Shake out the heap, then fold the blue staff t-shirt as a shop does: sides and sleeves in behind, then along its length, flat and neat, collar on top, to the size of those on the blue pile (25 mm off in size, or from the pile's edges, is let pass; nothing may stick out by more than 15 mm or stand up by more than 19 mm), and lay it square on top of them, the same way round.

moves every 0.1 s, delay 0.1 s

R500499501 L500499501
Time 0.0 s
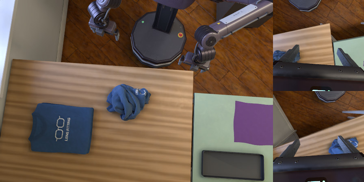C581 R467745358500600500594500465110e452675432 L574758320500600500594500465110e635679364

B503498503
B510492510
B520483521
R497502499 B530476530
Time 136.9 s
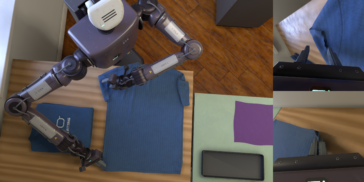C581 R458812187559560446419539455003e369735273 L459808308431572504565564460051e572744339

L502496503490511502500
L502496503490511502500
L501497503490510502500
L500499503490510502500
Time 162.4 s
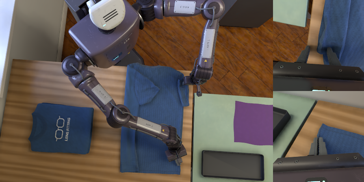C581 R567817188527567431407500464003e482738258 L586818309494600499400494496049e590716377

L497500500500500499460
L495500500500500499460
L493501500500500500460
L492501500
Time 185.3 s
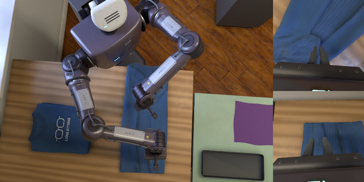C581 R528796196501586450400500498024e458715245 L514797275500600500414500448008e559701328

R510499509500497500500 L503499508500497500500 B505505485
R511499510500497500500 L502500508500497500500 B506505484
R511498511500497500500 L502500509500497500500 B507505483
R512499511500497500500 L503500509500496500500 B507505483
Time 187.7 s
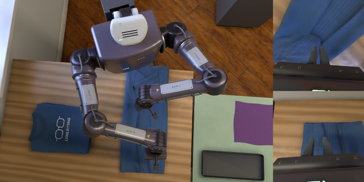C581 R529797196501586450400499498024e460714250 L514797275500600500415500448008e582703290

R514499513500496500500 L502500510500495500500 B508507478
R514499512500496499500 L502499510500496499500 B508507479
R514499512500496499500 L502499510500496499500 B508507479
R513499512500496500500 L502500510500496500500 B508506480
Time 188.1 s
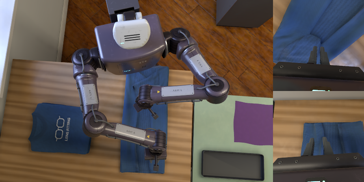C581 R528797196501587450400499498024e460714250 L514797275500600500415500447008e583703282

R512500511500496500500 L502500509500496500500 B507506481
R512499510500496500500 L502499508500497500500 B507506482
R511499511500496500500 L502499508500497500500 B506506482
R511499510500497500500 L502500508500497500500 B506505483
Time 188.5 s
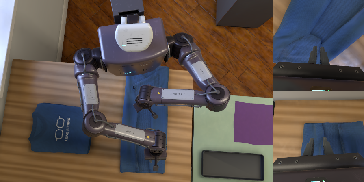C581 R528797196501587450400500497024e460714250 L514796275500600500415500448008e583704274

R510499509500497500500 L501500508500497500500e502498501 B506505484
R509499508500497500500 L501499507500497500500 B506504486
R508500508500497500500 L502499507500497500500 B505504487
R508500508500498500500 L501500506500497500500 B505504488
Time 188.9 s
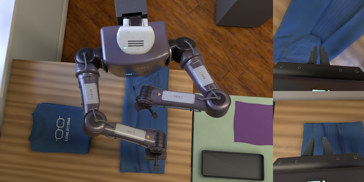C581 R528796196501587450400500497024e460714250 L514796275500600500415500448008e583703269

R507499507500498500500 L501500506500498500500 B504504488
R506499506500498500500 L501499506500498500500 B504503490
R505499506500498500500 L500499505 B503503491
R504499505 L500500504500499500500 B503502493
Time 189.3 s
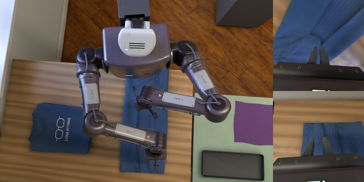C581 R528797196501587450400499498024e460714250 L515797275500600500415500448008e583703264

R503499504500499499500 L500500503500499500500 B502502494
R503499503 L500499503500499500500 B502501495
R501499503500499500500 B501501496
R501499503
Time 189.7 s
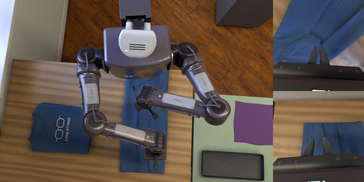C581 R528797196501587450400500498024e460714250 L514797274500600500414500448008e582703261

hold
hold
hold
hold
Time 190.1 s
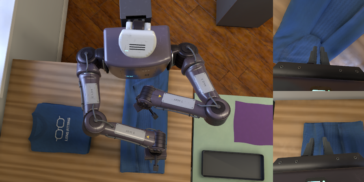C581 R528796196501587450400500497024e460714250 L514796275500600500414500448008e582703261

R493499500501503499522 L505500495500498500538e508496504
R487499500502506498500 L512500487500495501500e517491510
R481499499503510496500 L519499480500493502500e527493514
R476500498504512495500 L523499474500491502500
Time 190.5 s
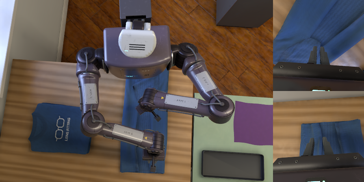C581 R526796196500587451400501502024e458714250 L517797271499600500416499445008e586701263

R474500497505513495500 L525499471500490502500
R474499496505514496500 L524500471500490502500
R475499497505514496500 L523500471500490502500
R477499497505513495500e487497501 L521499472500490502500
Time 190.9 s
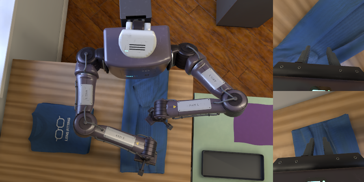C581 R515797194497591458403508522024e450715249 L528797259495600500425497434046e600703270

R478499497504513495500e490493502 L519499472499490502500
R479499497504513495500e491497501 L517499472499491502500
R480499497505513495500e492498501 L516499472500490502500
R480499496505514496500e496497501 L514500471500490502500
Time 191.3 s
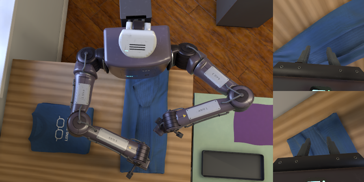C581 R505797192497594465410513542046e444714250 L537797246492600499436494423046e608706274

R482499496505514496500e497495502 L511500471500490502500
R484500497505513495500e497494502 L509499472499490502500
R486499497504513495500 L506499473499490502500
R487499497504513496500 L503499473500490502500
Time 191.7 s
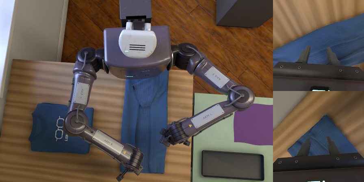C581 R497797190497597474424515563046e442711251 L543797231488599497451492413046e609708275

R489500496505514496500e504503499 L500500473501491502500
R491500495504514497500e508498500 L498500472501492502500
R492501496504514498500e511502498 L498501472502493502500
R492502497504514498500e510506497 L497502473503494502500
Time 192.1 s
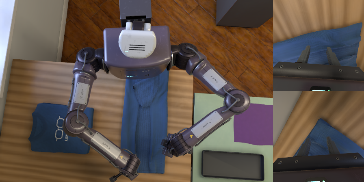C581 R493797187497598481440513579046e442711251 L543797218485599498464493407046e606709271

R492504496504514498500 L497504473503494502500
R492505496504514499500 L497505473502494502500
R492507497505514499500e517506498 L497506473502494502500
R493507496505514498500e517507498 L497507473503494503500
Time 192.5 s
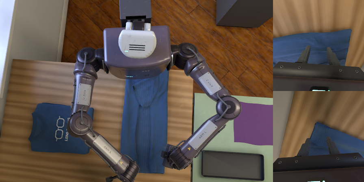C581 R489799185496599489459509591046e445714250 L542799205482598501473496404046e598712265

R494507495504514498500 L496508474503494503500
R494509496504514499500 L495508473503494502500
R494510497504514499500 L495510473503494502500
R495510497504514499500e524515499 L495511473503493502500
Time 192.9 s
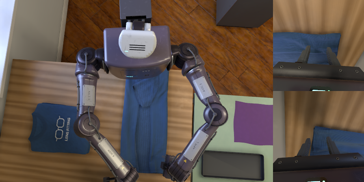C581 R487803183497600496478503597046e451717249 L541803194478598504481500402046e587716259

R496511497504514499500e532518502 L495511473503493502500
R497510496504514498500e532521502 L495510474502494502500
R497508498503511498500 L495507479501495502500e451526495
R498505500502508499500 L495503485500496501500e466522499
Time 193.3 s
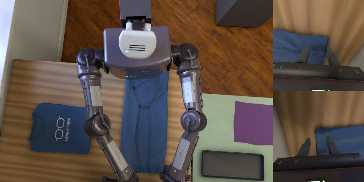C581 R485808179500600504502496600046e462724249 L539809180474596507491505401046e566725253

Le482515500
L500499501
hold
hold
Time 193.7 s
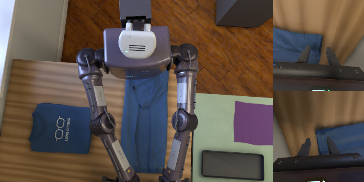C581 R486809179500600505507495600046e467728249 L538809177473596507494505400046e557731253

hold
hold
L500499505
L500499506
L500499506
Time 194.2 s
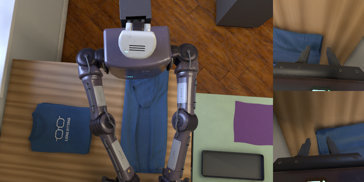C581 R485809179500600505507495600046e467728249 L538809177473596507493505400046e557730253

hold
hold
R499502504 L501501504
R500505505e500503500 L501504503500500501500
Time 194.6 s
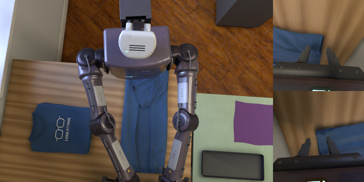C581 R485809179500600505507495600046e467728249 L538809177473596507494505400046e558730253

R501508506e498502499 L500507503
R501510506e498503499 L500509503
R501511507e500507500 L500509503
R501511507e501508500 L501509504
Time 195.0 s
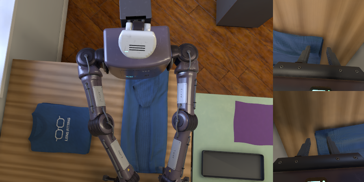C581 R486813179500600505506495600046e465728249 L538813177473596507493506400046e558732253

R501509506e502507500 L501507504
R500506505 L500505503
hold
R499500504
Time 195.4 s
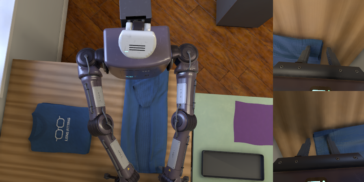C581 R487817180500600505506495600046e464730249 L538816177473596507493506400046e557735253

hold
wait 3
R498499504
R497499506
L500498504
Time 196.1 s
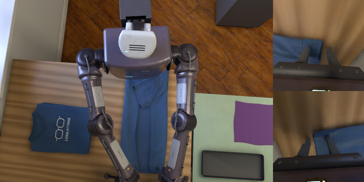C581 R487817181500600505507495600046e464730249 L538816177473596507493506400046e557735253

hold
hold
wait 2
L500500504
L500501504
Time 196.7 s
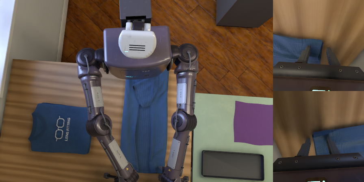C581 R487817181500600505507495600046e463729249 L538816177473596507493506400046e557735253

L500501504
L500501504
L500501503
L500501503
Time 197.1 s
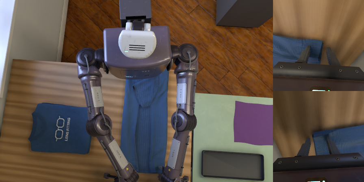C581 R487817181500600505507495600046e463729249 L538817177473596507494506400046e557735253

L500501504
L500502504499500500500
L500502504
L500503504
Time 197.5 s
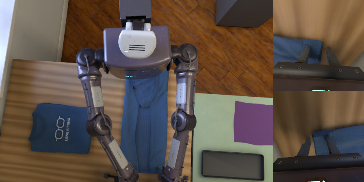C581 R487817181500600505507495600046e463729249 L538818177473596507493505400046e557736253

L500504503
R499499503 L500499504
L500499504
hold
